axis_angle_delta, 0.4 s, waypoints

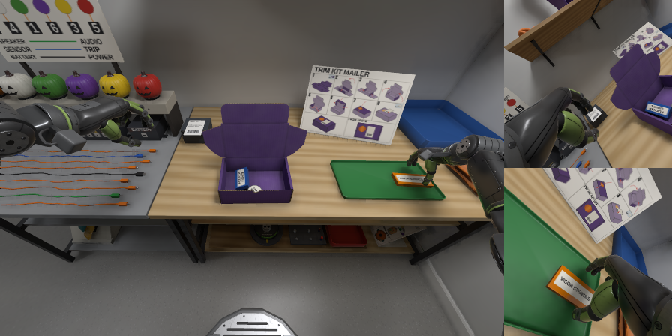R 582 -606 57, -3 -18 -98, 100 -8 -1, 79, tips 15 0 124, 24 94 126, 6 94 126, -10 40 66, -21 39 59. L 486 272 297, 42 -18 -89, -82 34 -46, 35, tips 15 -22 124, 24 -72 126, 6 -72 125, -10 -40 66, -21 -39 60. Base. Head 0 46. Camera 103 0 574, 69 0 -72, 1 -100 0

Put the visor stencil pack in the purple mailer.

right position: 0.2 0.1 -3.8; rotation: -0.64 -0.63 -0.44 0.7; gripper: 7.9; thumb: 0.0 0.0 0.0; index: 0.0 0.0 0.0; middle: 0.0 0.0 0.0; ring: 0.0 0.0 0.0; little: 0.0 0.0 0.0
left position: 0.0 0.0 0.0; rotation: -0.94 -0.31 -0.17 0.1; gripper: 3.5; thumb: 0.0 0.0 0.0; index: 0.0 0.1 0.0; middle: 0.0 0.0 0.0; ring: 0.0 0.0 -0.1; little: 0.0 0.0 0.0
base: 0.0 0.0 0.0
head: -0.1 0.0
